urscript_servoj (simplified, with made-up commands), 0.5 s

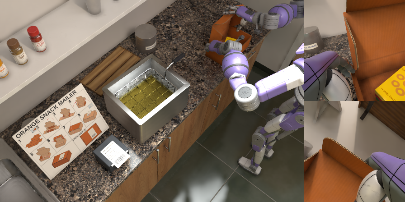R joints 64 21 -72 118 -8 -94 73, 493 11 1116, 55 -1 -83, 83 -1 55, 96, tips 15 -12 123, 21 107 124, 4 106 125, -12 106 122. L joints 52 55 -58 113 46 -52 67, 465 138 1002, 0 -42 -91, -100 -3 1, 90, tips 16 7 123, 22 -98 125, 4 -98 125, -12 -99 122. Torso joints 536. Base. Camera -24 1239 2234, 37 -41 -83, -75 -66 -1
right: servoj([1.1114, 0.3679, -1.2510, 2.0596, -0.1396, -1.6403, 1.2656])
right: rq_move(0)
right: set_thumb([0.015, -0.012, 0.123])
right: set_index([0.021, 0.107, 0.124])
right: set_middle([0.004, 0.106, 0.125])
right: set_ring([-0.012, 0.106, 0.122])
left: servoj([0.9087, 0.9672, -1.0160, 1.9728, 0.7942, -0.9140, 1.1608])
left: rq_move(16)
left: set_thumb([0.016, 0.007, 0.123])
left: set_index([0.022, -0.098, 0.125])
left: set_middle([0.004, -0.098, 0.125])
left: set_ring([-0.012, -0.099, 0.122])
set_torso([0.536])
set_base([0.000, 0.000, 0.0000])

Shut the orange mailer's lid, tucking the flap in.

right: servoj([1.1592, 0.2854, -1.0647, 2.1410, 0.2560, -1.9425, 1.1679])
right: set_index([0.021, 0.106, 0.124])
left: servoj([0.8975, 0.9559, -1.0244, 1.9630, 0.7736, -0.9121, 1.1683])
left: rq_move(25)
left: set_thumb([0.015, 0.004, 0.124])
left: set_index([0.021, -0.098, 0.125])
set_base([0.000, 0.000, -0.0001])
